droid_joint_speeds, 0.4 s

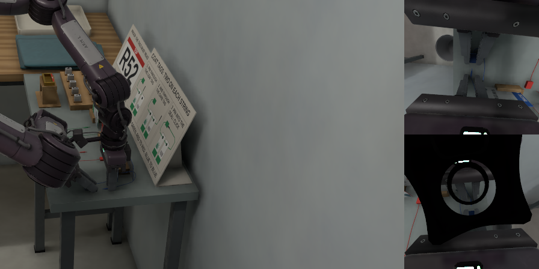R joints 60 14 -103 95 -45 -74 146, 472 32 17, 71 0 -71, 0 -100 0, 13. L joints 91 5 -125 70 -56 11 -20, 524 34 16, 1 0 -100, -1 100 0, 15. Torso joints 718. Base. Camera 195 -1424 1050, 31 81 -50, 95 -29 12

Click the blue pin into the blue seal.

[0.00, 0.00, 0.00, 0.00, 0.00, 0.00, 0.00, 1.00, -0.02, -0.02, 0.00, -0.03, 0.00, 0.00, 0.00, 0.89, 0.000, 0.000, 0.000, 0.000]
